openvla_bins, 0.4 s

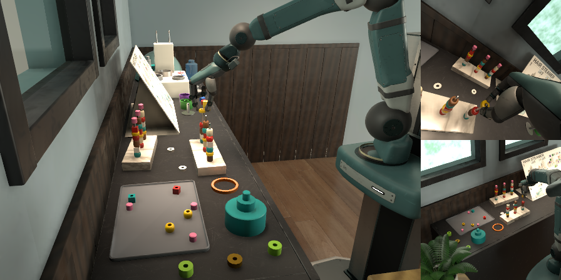R -25 -101 1024, -1 93 38, -97 -9 22, 6, tips 16 32 124, 16 61 126, 6 45 62. Base. Camera 454, 0 -92 -39

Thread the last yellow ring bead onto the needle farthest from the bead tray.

128 148 137 112 147 142 0 128 127 128 128 128 128 128 128 128 128 128 128
